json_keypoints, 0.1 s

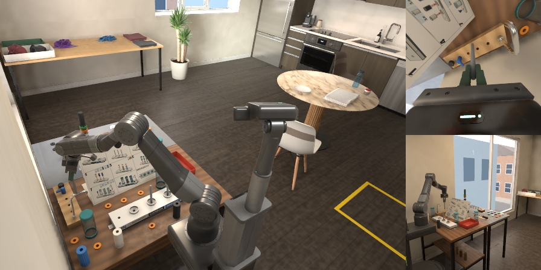R 591 435 209, 10 24 -96, -94 35 0, 11. Base. Camera -510 480 1141, 66 -50 -56, -55 -83 8
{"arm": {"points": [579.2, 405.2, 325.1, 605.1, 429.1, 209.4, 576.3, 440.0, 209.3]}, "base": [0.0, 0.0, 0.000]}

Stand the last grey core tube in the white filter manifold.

{"arm": {"points": [534.3, 353.6, 331.5, 551.6, 380.6, 215.5, 532.3, 385.8, 215.5]}}
